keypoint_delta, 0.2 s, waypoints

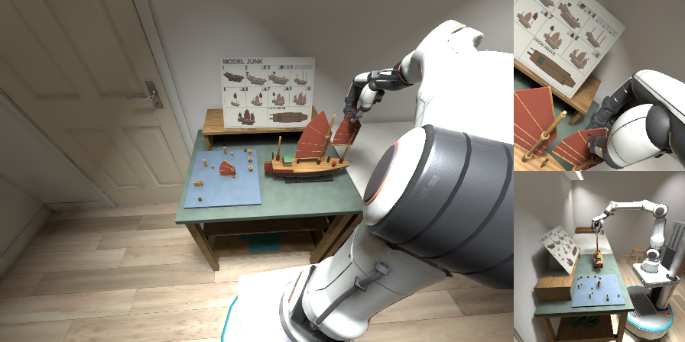R 338 349 591, -2 99 12, -10 -12 99, 0, tips 21 56 176, 33 74 177, 8 73 177, -14 61 80, -29 55 76. Base. Head -8 47. Camera 648, 0 73 68, 100 0 0

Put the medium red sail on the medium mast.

R500518501501501495500500504t504528488i497487494m500486492r500500499l501501500 B500500500
